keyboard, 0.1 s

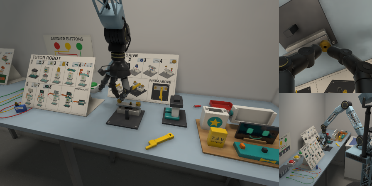R -98 270 576, -4 100 4, -73 -5 68, 9, tips 0 -19 175, 30 120 162, 0 13 176, -30 117 164. Base. Camera 369, 0 41 91, 100 0 0

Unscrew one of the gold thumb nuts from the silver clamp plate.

> e10 z7 thumb 0 -2 0 index 0 1 0 middle 0 3 1 ring 0 1 -1
